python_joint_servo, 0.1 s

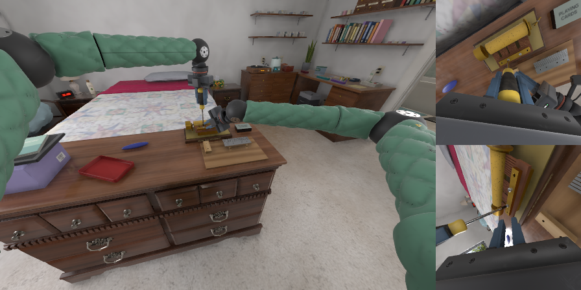R joints 90 45 -90 116 56 -44 -47, 804 -21 113, 60 56 -58, -42 -40 -82, 14. L joints 113 21 -104 81 111 -88 25, 857 0 217, 0 0 -100, -54 -84 0, 29. Torso joints 450. Base. Head -6 35. Camera 144 -9 462, 81 -8 -58, -10 -100 0
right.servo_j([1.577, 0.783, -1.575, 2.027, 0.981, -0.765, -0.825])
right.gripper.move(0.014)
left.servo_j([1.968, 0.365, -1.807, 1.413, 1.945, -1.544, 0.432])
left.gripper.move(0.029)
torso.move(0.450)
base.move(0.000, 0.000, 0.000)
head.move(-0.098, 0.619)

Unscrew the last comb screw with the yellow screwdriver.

left.servo_j([1.939, 0.371, -1.762, 1.412, 1.913, -1.574, -0.029])
left.gripper.move(0.000)
